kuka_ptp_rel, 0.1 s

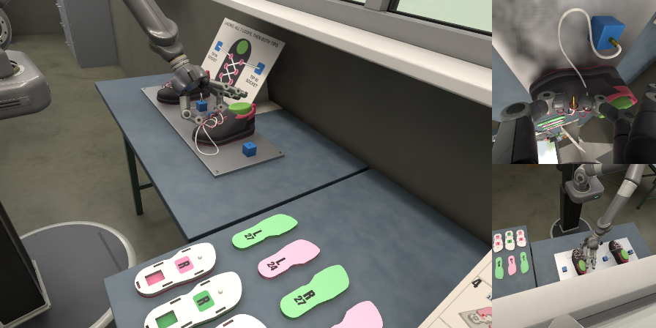R joints -37 48 -51 124 -1 6 11, 561 -210 77, 25 -57 -78, 93 -7 36, 13, tips 0 -19 158, 30 125 157, 0 17 160, -30 125 157. Torso joints 755. Base. Camera 50 -923 532, 56 59 -58, 76 -64 9

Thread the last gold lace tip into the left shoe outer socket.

PTP_REL {A1 0.13, A2 0.07, A3 0.08, A4 -0.08, A5 0.02, A6 -0.05, A7 0.00}
GRIP(8.3)
SET_thumb({thumb_x 0.0, thumb_y 2.7, thumb_z -0.3})
SET_middle({middle_x 0.0, middle_y -2.9, middle_z 0.1})
